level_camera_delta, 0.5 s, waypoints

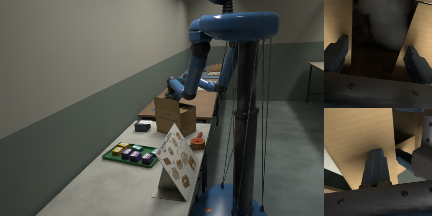R 94 585 2008, -45 84 -30, -58 -53 -61, 0. L 51 621 1952, 0 100 0, -71 -1 70, 94. Base. Camera 850, -2 30 95, 100 7 0

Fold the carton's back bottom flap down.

R499533499500500499501 L500498501500500500481 B500500500
